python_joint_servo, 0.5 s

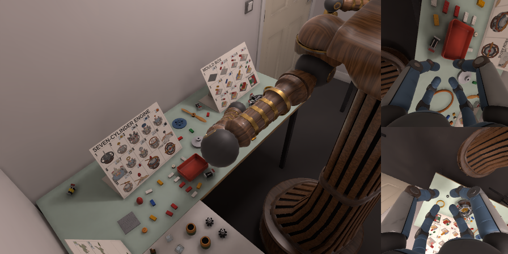R joints 76 79 -89 142 84 -100 -18, 435 -300 1116, 0 0 -100, 10 100 0, 43, tips 0 -32 179, 32 0 179, 0 31 179, -32 0 179. L joints 102 88 -135 144 28 -71 -47, 342 485 925, 24 25 -94, 24 92 31, 50, tips 0 42 179, 29 0 179, 0 -27 179, -29 0 179. Torso joints 442. Base. Camera -409 981 1965, 64 -32 -70, -52 -85 -9
right.servo_j([1.319, 1.374, -1.546, 2.484, 1.466, -1.742, -0.319])
right.gripper.move(0.043)
right.move_thumb(0.000, -0.032, 0.179)
right.move_index(0.032, 0.000, 0.179)
right.move_middle(0.000, 0.031, 0.179)
right.move_ring(-0.032, 0.000, 0.179)
left.servo_j([1.785, 1.532, -2.360, 2.516, 0.490, -1.245, -0.828])
left.gripper.move(0.050)
left.move_thumb(0.000, 0.042, 0.179)
left.move_index(0.029, 0.000, 0.179)
left.move_middle(0.000, -0.027, 0.179)
left.move_ring(-0.029, 0.000, 0.179)
torso.move(0.442)
base.move(0.000, 0.000, 0.000)

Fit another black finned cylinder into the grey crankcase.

right.servo_j([1.319, 1.372, -1.549, 2.484, 1.462, -1.742, -0.320])
right.move_middle(0.000, 0.032, 0.179)
left.servo_j([1.760, 1.584, -2.520, 2.430, 0.384, -1.165, -0.481])
left.move_index(0.029, 0.000, 0.180)
left.move_middle(0.000, -0.028, 0.179)
left.move_ring(-0.030, 0.000, 0.179)
torso.move(0.444)
